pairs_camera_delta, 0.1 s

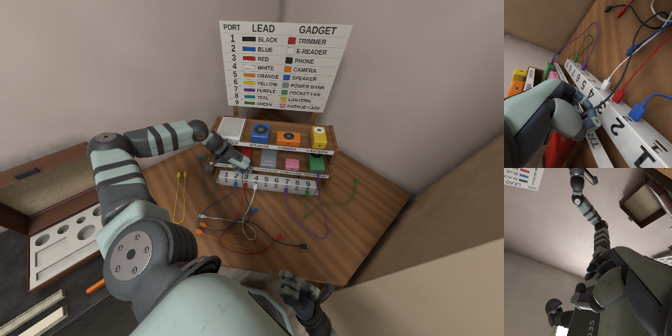R 110 250 389, 7 -72 -69, -88 -38 30, 14, tips 15 21 91, 14 58 92, 6 36 62, -9 34 55. L -38 19 745, 6 49 87, -97 -18 17, 0, tips 15 -32 91, 16 -46 92, 5 -37 56, -8 -35 49. Base. Head 40 49. Camera 1469, 0 -65 -76

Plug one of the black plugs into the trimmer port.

R: position x=+0 y=+0 z=+0 grip=+1 thumb thumb_x=+1 thumb_y=-1 thumb_z=+0 index index_x=+0 index_y=-1 index_z=+0 middle middle_x=+0 middle_y=+0 middle_z=+0 ring ring_x=+0 ring_y=+0 ring_z=-1 | L: position x=+0 y=-1 z=-3 rotation rx=+0.1 ry=+0.0 rz=+0.0 thumb thumb_x=+0 thumb_y=-2 thumb_z=-1 index index_x=+0 index_y=+3 index_z=-1 middle middle_x=+0 middle_y=+0 middle_z=+1 ring ring_x=+0 ring_y=+1 ring_z=+2 | base forward=+0 left=+0 turn_left=+0.0 | head pan=-0.1 tilt=+0.0
